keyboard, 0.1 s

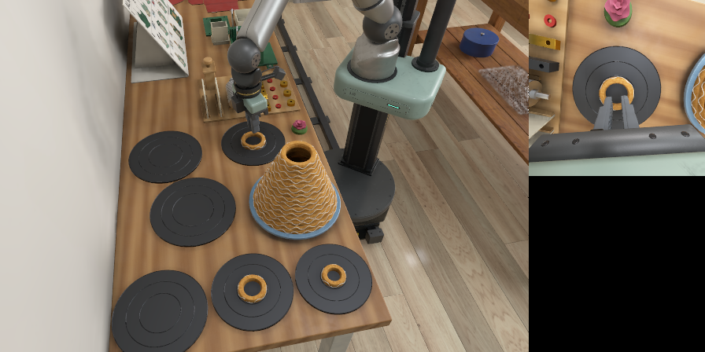R -33 737 841, 7 100 4, 47 0 -88, 14. Camera 1621, 0 75 67, 100 0 0

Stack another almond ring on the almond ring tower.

> f9 k1 q3 j1
